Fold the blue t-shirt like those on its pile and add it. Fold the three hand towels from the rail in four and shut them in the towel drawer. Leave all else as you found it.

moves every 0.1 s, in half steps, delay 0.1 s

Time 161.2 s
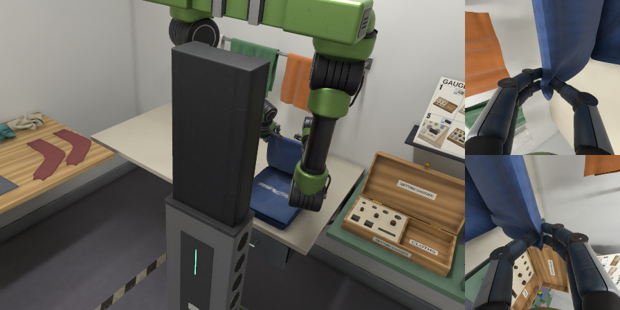C532 R607687578548550572536414536002t500487645i512506647m488506648e568657461 L561687608548550572455585471003t500516645i512496647m488496647e473657523

R471532454497500500500 L470532455497500503500
R470532455497500500500 L470534455
R471534457 L470534455
R471534457496500502500 L471534457497500500500
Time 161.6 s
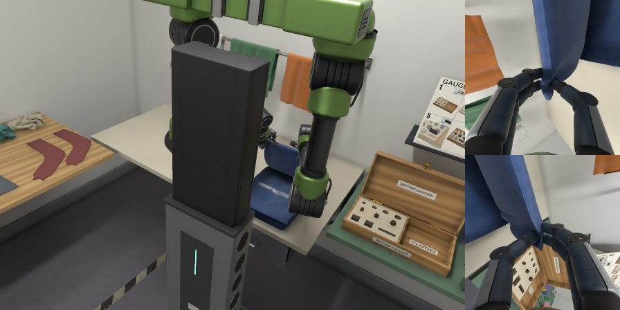C532 R602692571547551572537415537002t500487645i512506647m488506648e567656453 L557693601547552572454584470003t500516645i512496647m488496647e467657519

R471534457 L471534457
R471534454 L471534457496500502500
R473534455499500502500 L470534455
R473534455497500503500 L470534455
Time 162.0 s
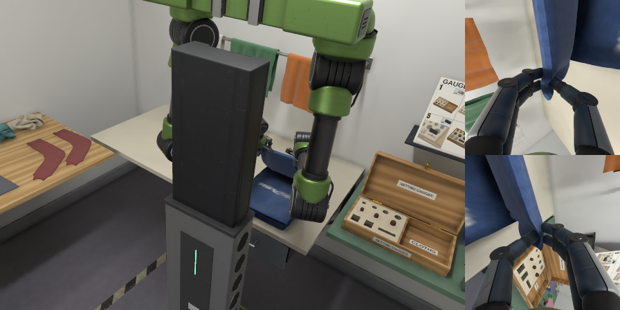C532 R598698565547553571537415538002t500487645i512506647m488506648e567655446 L552698594547553571454583469003t500516645i512496647m488496647e461656515

R473536455 L471536457499500502500
R471536457 L471536457496500502500
R471536457499500502500 L471536457
R473536458497500503500 L471536457496500502500
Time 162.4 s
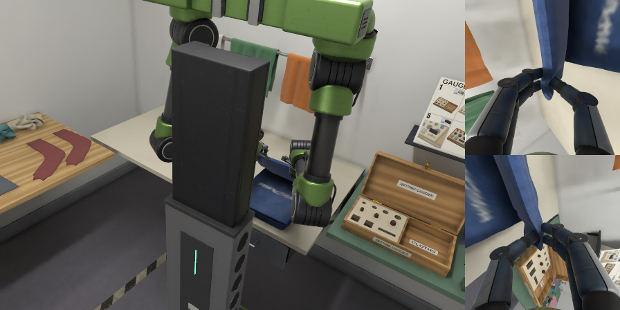C532 R593704558547554570538416539002t500487645i512506647m488506648e568653440 L548704588546554570453582468003t500516645i512496647m488496647e455655513

R473536458 L473536458
R473536458496500502500 L473538458497500503500
R473538458 L473538458
R473538458496498502500 L473538458496500502500
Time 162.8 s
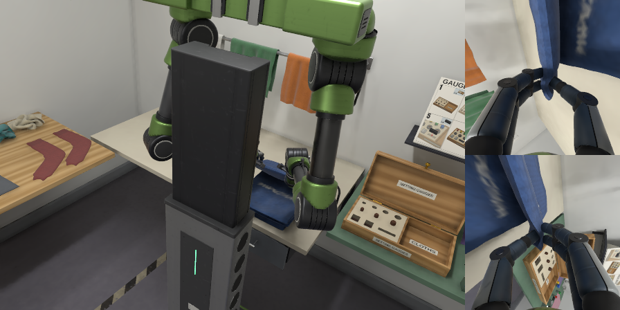C532 R589710552546556569539417540002t500487645i512506647m488506648e569652435 L544710581545556570452581466003t500516645i512496647m488496647e449653512

R473538458 L471538460496500502500
R474538459496500502500 L473536461496500502500
R478532465497500503500 L476532466496500502500
R484526473497500503500 L481526473496500502500
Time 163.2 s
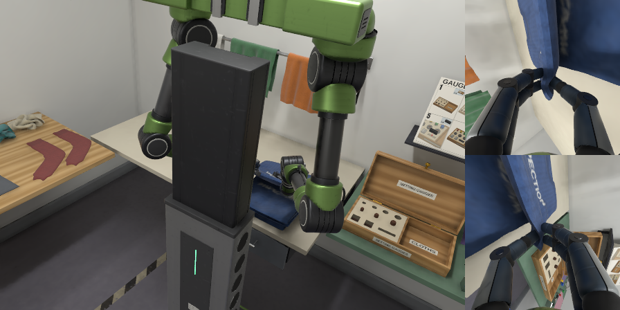C532 R585716545545557568540418542002t500487645i512506647m488506648e572650431 L539716575545557569451580465003t500516645i512496647m488496647e444652512

R490516481 L489516482
hold
hold
R498500499
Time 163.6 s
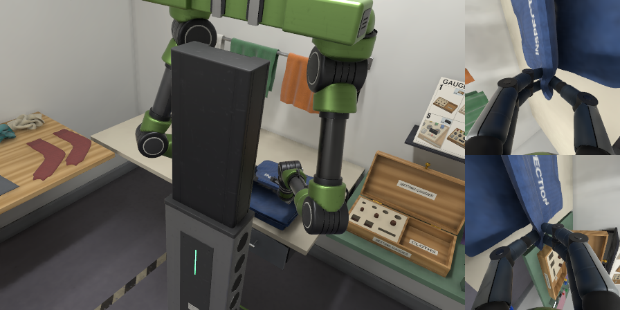C532 R583719542545558568541419543002t500487645i512506647m488506648e574649429 L537719571544559568451579464003t500516645i512496647m488496647e442651513

L498500499
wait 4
R500500500
hold
hold
hold
R500500494 L500502494
R499504489499500502500 L499504489499500502500
R500508482 L499510483499502502500
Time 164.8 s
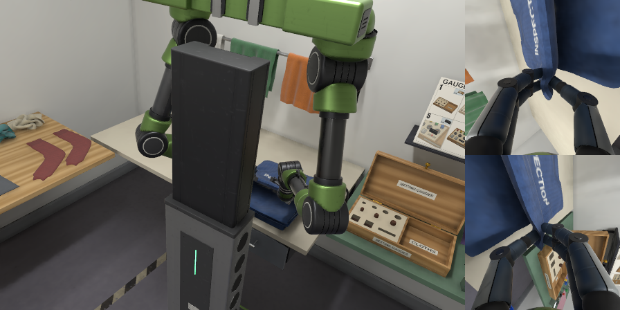C532 R583720541545559568541419543002t500487645i512506647m488506648e574649429 L537720571544559568451579464003t500516645i512496647m488496647e442651513

R498512475496502502500 L498512477497502503500
R498516472 L495516475
R495518469496502502500 L494518474496502502500
R495520469 L492520475496502502500
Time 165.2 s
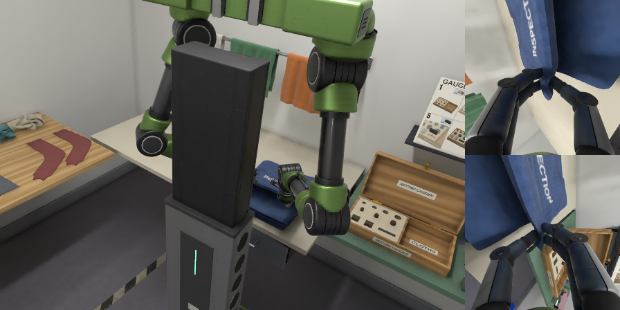C532 R582722538545560566542420544002t500487645i512506647m488506648e574649427 L537722568544560567449578463003t500516645i512496647m488496647e442651515

R494520471496500502500 L492522475496502502500
R492522472496500502500 L491522477496502502500
R491524474496502502500 L490522478496500502500
R490526475497502503500 L489524480496500502500
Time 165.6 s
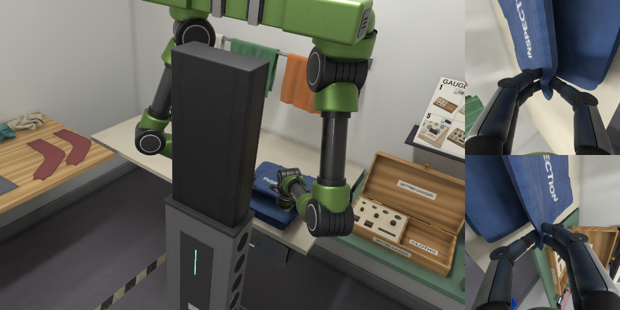C532 R581725533544562565543422545002t500487645i512506647m488506648e575647425 L536725564544562565448577462003t500516645i512496647m488496647e440651516

R487526478497502503500 L487526481496502502500
R487526478496502505500 L484526481497502503500
R484526481 L485526484496502505500
R483526483496500502500 L483526486
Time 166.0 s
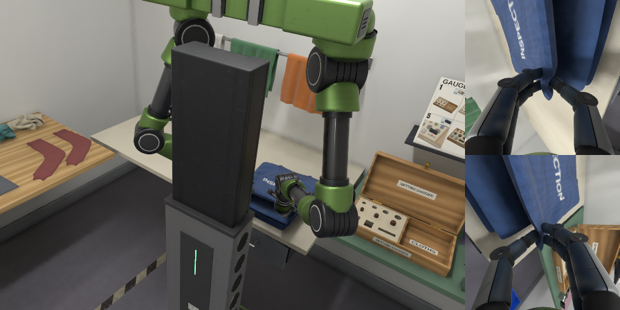C532 R580729530544564563545423546002t500487645i512506647m488506648e578647425 L534729561544563564447576461003t500516645i512496647m488496647e440650517

R483526486496500502500 L482528490495502503500
R484528488495500503500 L481528491
R484528491 L481528494496500502500
R484526494 L483526496496500502500
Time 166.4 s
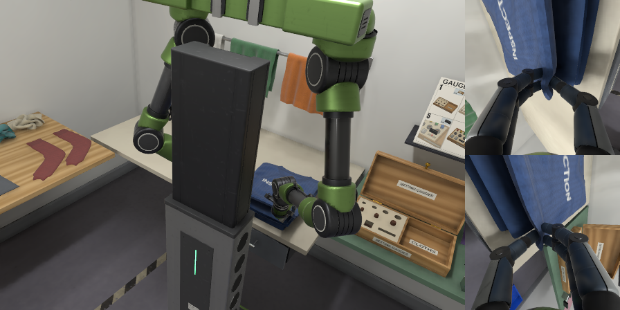C532 R577734528543565562546425547002t500487645i512506647m488506648e580647426 L531734559543565562446574460003t500516645i512496647m488496647e439650518

R487520497497500503500 L486520498
R490512499
L493506499499500502500
hold
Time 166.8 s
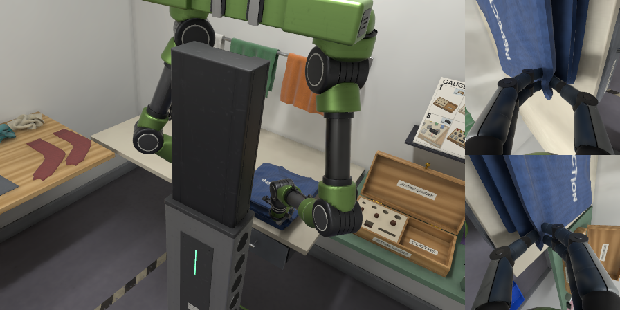C532 R575737527543567561547426548002t500487645i512506647m488506648e581648428 L529737559543567561445573459003t500516645i512496647m488496647e439650517

R500500500 L498502499
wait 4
Rt500516493i500489494m500488493 Lt500483493i500510494m500510495
Rt500501497i500505498m500504497 Lt500497498i500494499m500494499
Rt500487500i500519500m500520499 Lt500511500i500480500m500479500
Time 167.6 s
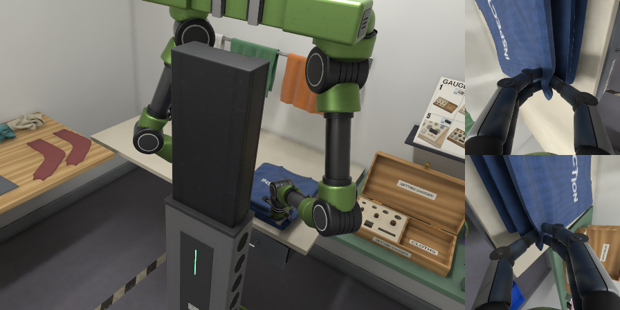C532 R575737528542567561547426548002t500487645i512506647m488506648e581648428 L529737559542567561445573459004t500516645i512495647m488496647e439650517

Rt500482500i500522499m500522499 Lt500515500i500477500m500477500
Rt500481501i500520500m500522499 Lt500517501i500479500m500478500
Rt500491501i500510500m500511500 Lt500510501i500489500m500489500
Rt500494501m500504500 Lt500508501i500497500m500496500
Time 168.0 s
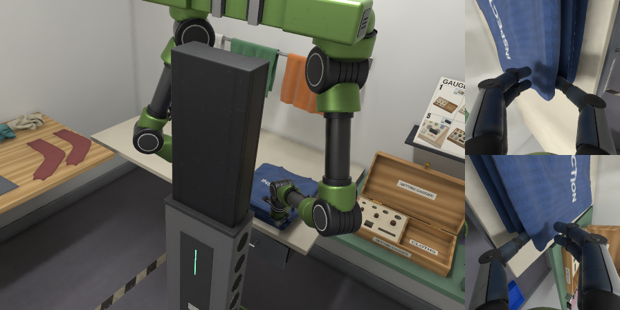C532 R575737527542567561547426548039t500472645i512528646m488528646e581648428 L529737559542567561445573459038t500527645i512472647m488473646e439650517

Rt500496500m500499500
Rt500496500
Rm500499500 Lt500505501
Rt500497501 L500500500t500505501
R498500499 L498498499t500505501
R497498497 L497498497
R497498495 L495498496
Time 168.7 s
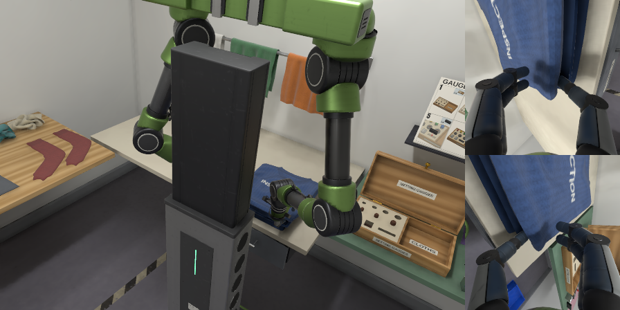C532 R575737527542567561547426548043t500470645i512529647m488529646e581648428 L529737559542567561445573459042t500530645i512471647m488471646e439650517

R495498493 L495498493
R494498489 L492498491
R490498487 L490498487
R489498482t500499500 L489500482
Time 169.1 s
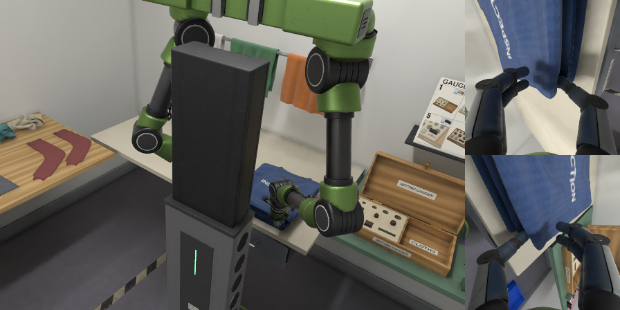C532 R574737526542567561547426549044t500469646i512529647m488529646e582648428 L528736558542567561445573459044t500532646i512471647m488471646e438650517

R486496480t500502500 L487498478t500499500
R482496474 L484496473t500497500
R481492470 L479492469t500496500
R479488466 L478488468
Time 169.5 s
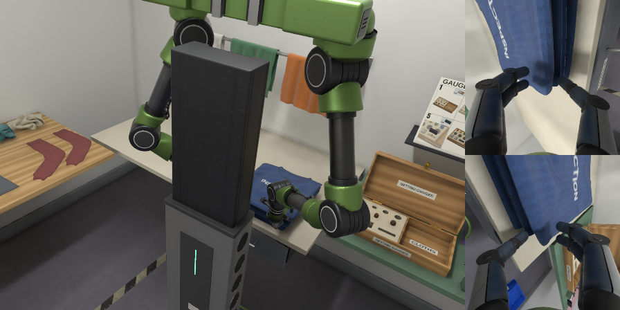C532 R572736523543567561547426549044t500469646i512529647m488529646e586647427 L526736555542567561445573459045t500533646i512471647m488471646e435649520

R478480465 L478482465
R476474463 L478474465
R479464469 L479462469
R482456474 L482454474
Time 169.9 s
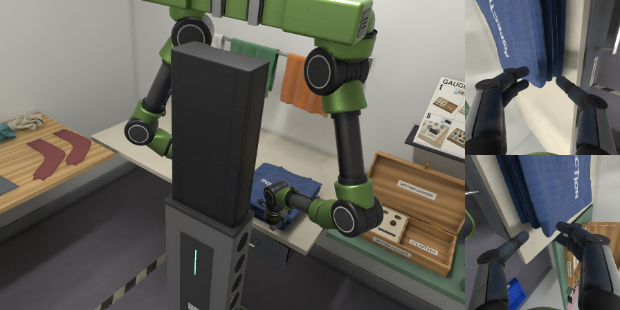C532 R569734518543567561547426548043t500469646i512529647m488529646e595645428 L523734549542567561445573459042t500530646i512471647m488471646e431647526

R489460482 L487460484
L494474489
R497488495
hold
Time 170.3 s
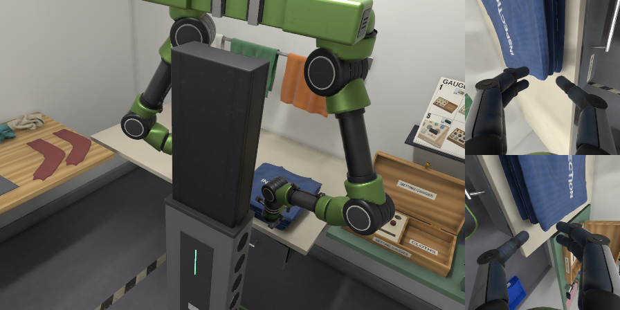C532 R566728515542567561547426549043t500469646i512529647m488529646e602643429 L521728546542567561445572459042t500530646i512471647m488471646e428645531

hold
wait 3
L502500501
hold
hold
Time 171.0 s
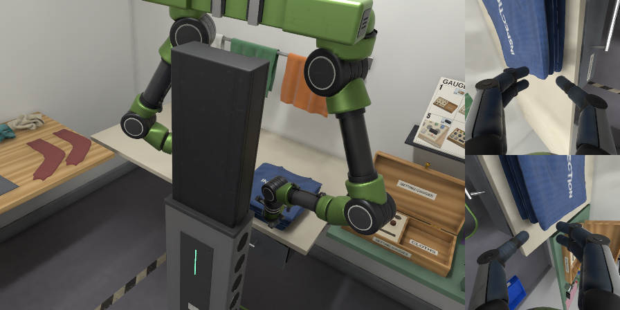C532 R566727515542567561547426548043t500469646i512529647m488529646e602643429 L521727546542567561445573459042t500530646i512471647m488471646e428644532

hold
hold
L500500500 B497501500
B491504500
B482508500
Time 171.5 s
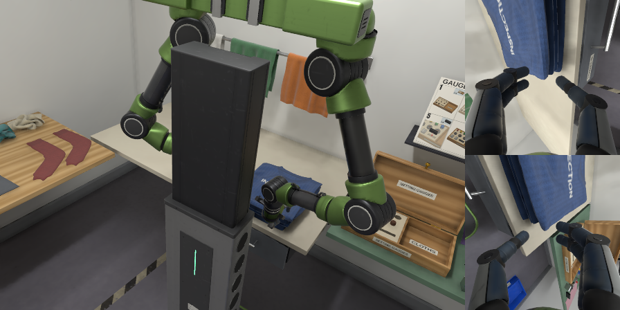C532 R566727514542567561547426549043t500469646i512529647m488529646e602643429 L520727546542567561445572459042t500530646i512471647m488471646e428645531

B472512500
B464515500
B457518500
B450520500
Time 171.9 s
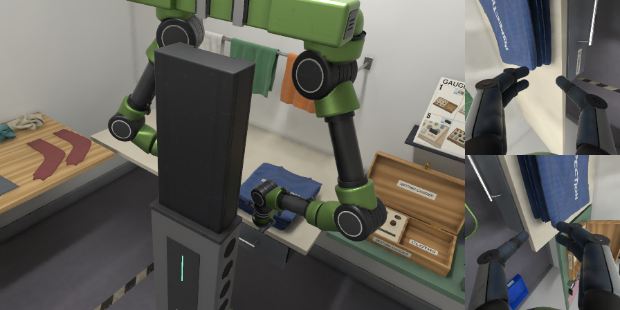C532 R555727506542567561547426549043t500469646i512529647m488529646e593643422 L509727538542567561445572459042t500530646i512471647m488471646e418644525

B445522500
B441524500
B439526499
B437527499
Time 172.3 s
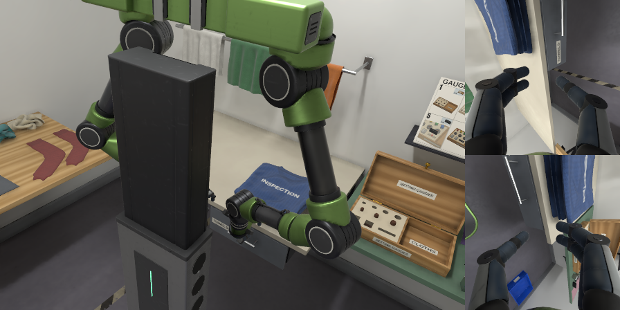C532 R534727490542567561547426549043t500469646i512529647m488529646e572643407 L488727522542567561445572459042t500530646i512471647m488471646e398645509

B436527500
B436526500
B439525500
B443524500
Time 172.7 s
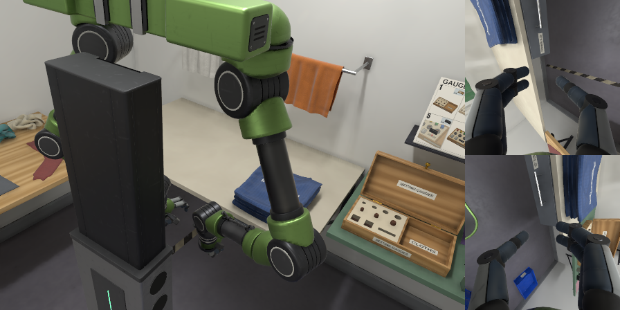C532 R509727472543567561547426548043t500469646i512529647m488529646e548643389 L464727504543567561445573459042t500530646i512471647m488471646e374645492

B447522500
B452519500
B459516500
B467514500
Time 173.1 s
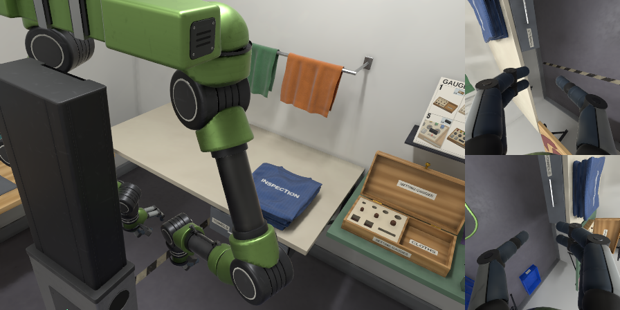C532 R490727458543567561547426548043t500469646i512529647m488529646e528643374 L444727490543567561445573459042t500530646i512471647m488471646e354645477

B475511500
L505502504 B483507500
hold
hold
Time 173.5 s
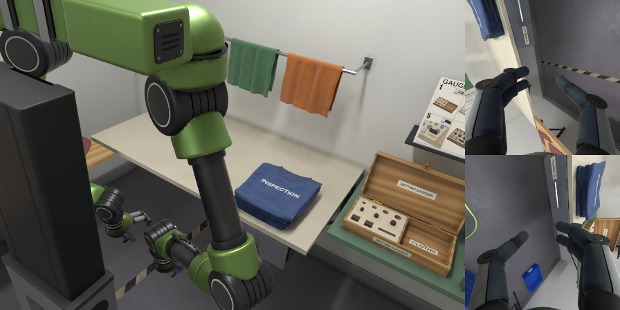C532 R481727452543567561547426548043t500469646i512529647m488529646e518643367 L435727483543567561445573459042t500530646i512471647m488471646e344645469

hold
hold
hold
hold
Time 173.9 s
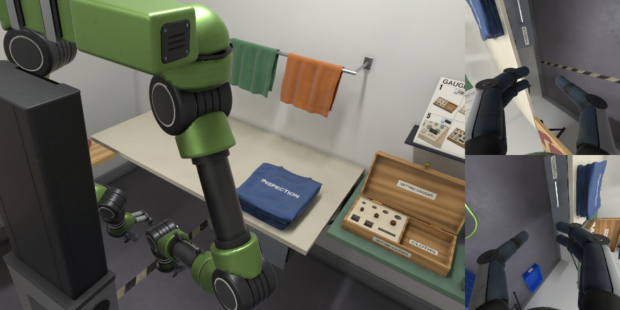C532 R482727452542567561547426549043t500469646i512529647m488529646e518643366 L437727484542567561445572459042t500530646i512471647m488471646e344645469

hold
R498504499 L498504499
R500516500e500516500 L500514500e500516500
R502530501e500530500 L502530501e500530500
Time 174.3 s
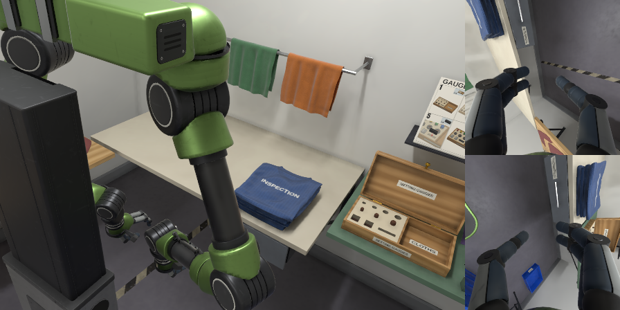C532 R482727452543567561547426548043t500469646i512529647m488529646e518643367 L436728484543567561445573459042t500530646i512471647m488471646e344645469

R502546501e500546500 L502546501e500546500
R500558500e499554502 L500558500e503554500
R498566499e497558503 L500566500e503558500
R498562499e499558502 L498564499e503558500
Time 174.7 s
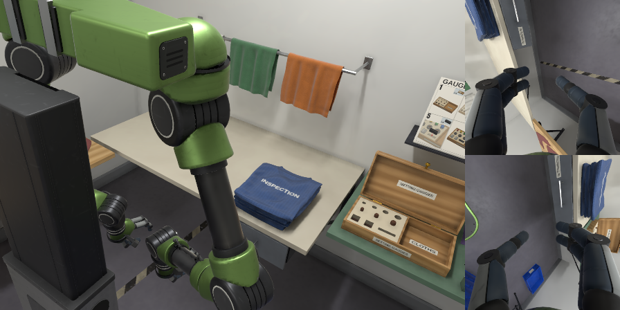C532 R482735452543567561547426548043t500469646i512529647m488529646e518649367 L436735484542567561445573459042t500530646i512471647m488471646e344650469

R500558500e500558500 L498560499e500558500
R500560500e500558500 L500560500e500558500
R500556500e500558500 L500556500e500558500
R500556500e500558500 L500556500e500558500
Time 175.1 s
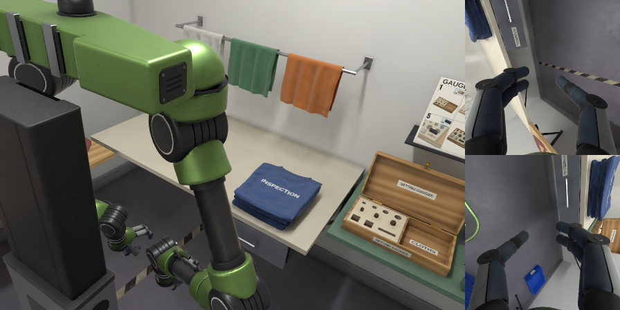C532 R482745452543567561547426548043t500469646i512529647m488529646e517658367 L436745484543567561445573459042t500530646i512471647m488471646e344660469

R500558500e500558500 L500558500e500558500
R500558500e500558500 L498558499e500558500
R500556500e500558500 L500556500e500558500
R500558500e500558500 L500558500e500558500
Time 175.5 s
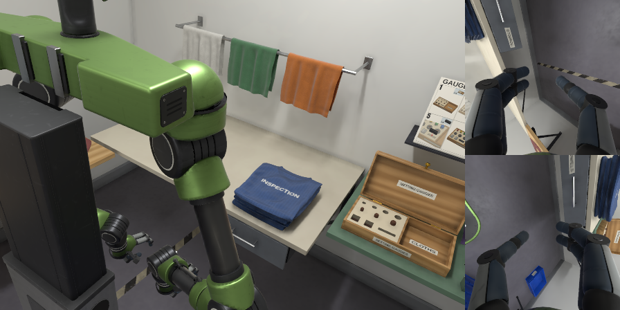C532 R482754452543567561547426548043t500469646i512529647m488529646e517667367 L436754484542567561445573459042t500530646i512471647m488471646e344669469

R500556500e500558500 L500556500e500558500
R498558499e500558500 L500558500e500558500
R498554499e503556500 L500554500e499556502
R498544499e503554497 L500544500e496554502
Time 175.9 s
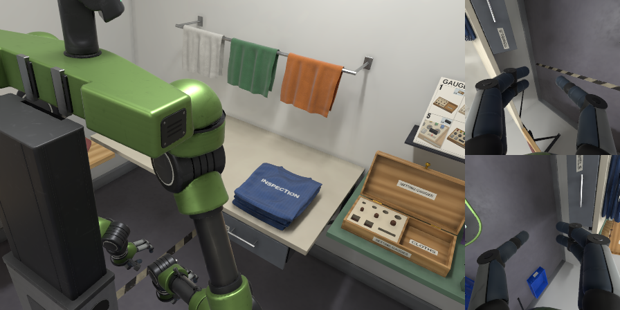C532 R482763452543567561547426548043t500469646i512529647m488529646e517676367 L436763484543567561445573459042t500530646i512471647m488471646e344678469

R500530500e503540497 L500530500e496540502
hold
hold
hold
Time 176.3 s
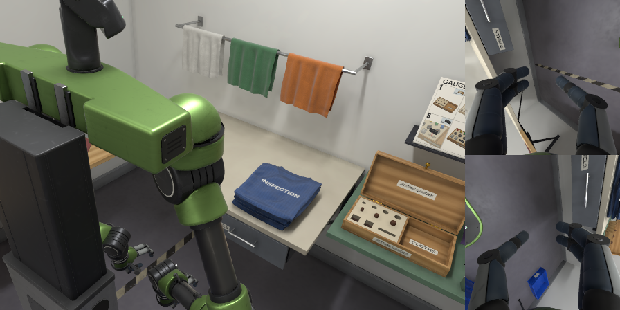C532 R482768452542567561547426548043t500469646i512529647m488529646e518683366 L436768484543567561445573459042t500530646i512471647m488471646e344685469

hold
hold
R510500513t500503500i500497500m500497500 L501486508t500503499i500497500m500497500
R521498531t500505499 L504470520t500504499i500496500m500496500
R535496557501500498500t500503500i500497500 L508450533500498497500
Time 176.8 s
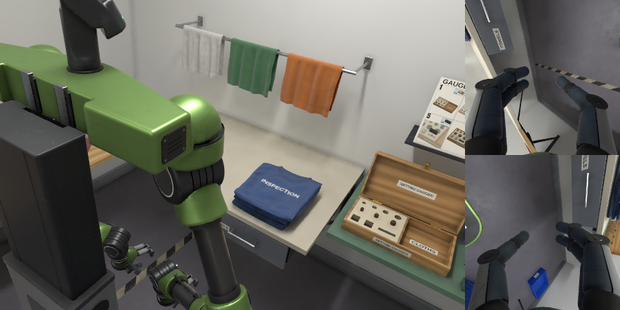C532 R483768453542567561547426548040t500471646i512528647m488528646e517684366 L437767485543567561445573459044t500532646i512470647m488470646e343685469

R547494577503498497500t500507498i500495499m500495499 L510436543501496496500t500502500
R556494591504498495500t500499500i500499500m500499500 L512426550504496493500
R564496597504496493500t500499500 L512422553505494491500
R565496599505496491500 L511422554503494490500
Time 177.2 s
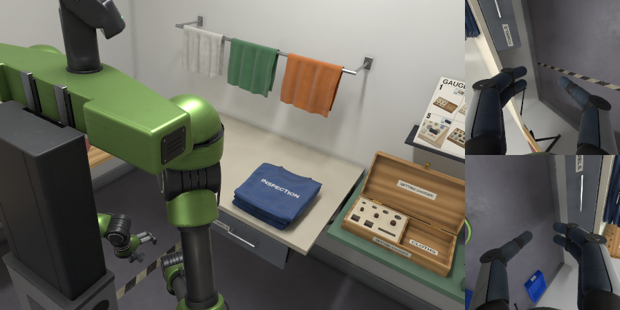C532 R490767465543566562545425548033t500475645i512525646m488525646e501686362 L438757491543566562447574458050t500534645i512467647m488467646e341684460

R565498599506496490500 L512424553505492488500
R565500599506496490500 L512424553505492488500
R564504597506496490500 L512426550506492487500
R563504599506496490500 L512424550506492487500
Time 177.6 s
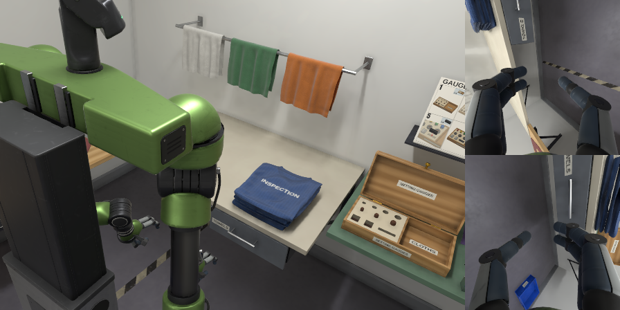C532 R500767481544562565540421547035t500473645i512526647m488525646e488691369 L440745500545562565454578458050t500534645i512467647m488467646e341683450

R563506599506496490500 L512424550505492485500
R563508599506494490500 L512422553505490485500
R563510599506494490500 L514420554505490485500
R564514597508496491500 L514418557506492487500
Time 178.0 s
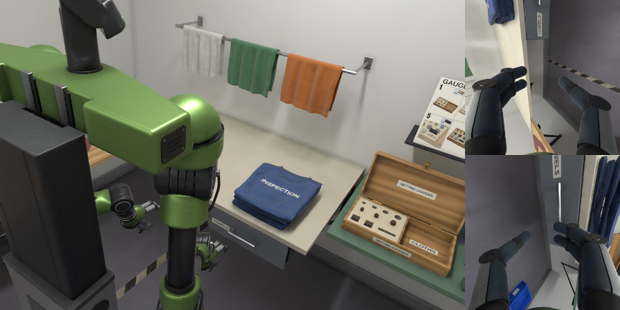C532 R510768496546557568535418545035t500473645i512526647m488525646e483695383 L442733508546557568462582457050t500534645i512467647m488467646e345684442

R562518596508496491500 L516414558506492487500
R559522593507496492500 L514410560505492488500
R555524587505496491500 L514408560503494490500
R545522570 L512418553504496493500
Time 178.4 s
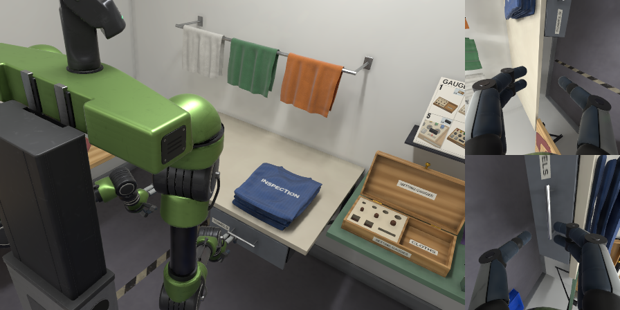C532 R520771512547552572529414543035t500473645i512526647m488525646e484698398 L445719517547552571469585458050t500534645i512467647m488467646e352686437

R535518551 L510434543
R521512531 L506458526
hold
hold
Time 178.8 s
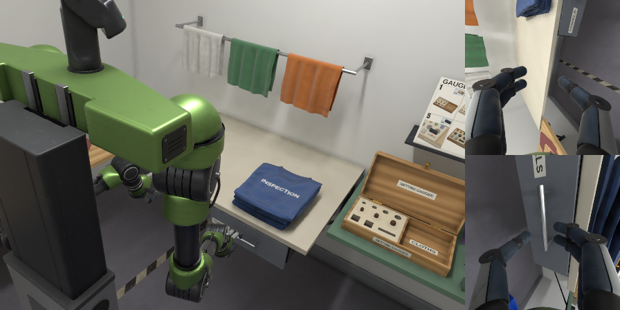C532 R525774520547550573527413542035t500473645i512526647m488525646e486698409 L447709524547550572472586458050t500534645i512467647m488467646e361690438

hold
hold
hold
R506504508
